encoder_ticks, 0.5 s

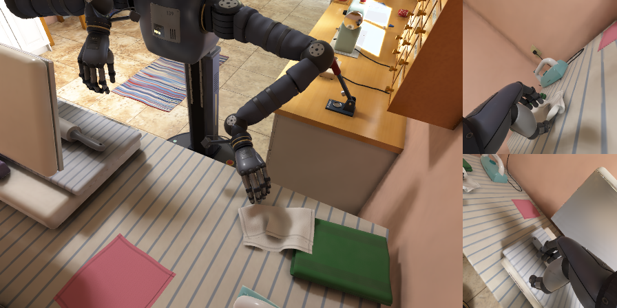R joints 96 23 -78 119 65 -90 75, 450 21 232, 0 0 -100, 94 35 0, 40, tips 15 19 124, 21 74 125, 4 75 126, -13 75 122, -28 77 109. L joints 82 81 -121 117 -10 -77 110, 492 523 50, 37 50 -78, -68 -42 -59, 38, tips 15 -20 124, 21 -73 125, 4 -74 125, -12 -74 122, -27 -76 110. Torso joints 656. Camera 956 652 723, -63 -27 -73, -44 90 4
3137,2309,1159,3406,2793,1023,2897,40,15,19,124,21,74,125,4,75,126,-13,75,122,-28,77,109,2986,2974,677,3375,1932,1170,3295,38,15,-20,124,21,-73,125,4,-74,125,-12,-74,122,-27,-76,110,656

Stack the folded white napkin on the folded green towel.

3137,2309,1159,3406,2793,1023,2897,40,15,19,124,21,74,125,4,75,125,-13,75,122,-28,77,109,3061,3163,783,3396,2144,1350,3117,40,15,-19,124,21,-74,125,4,-74,125,-12,-75,122,-27,-77,110,656
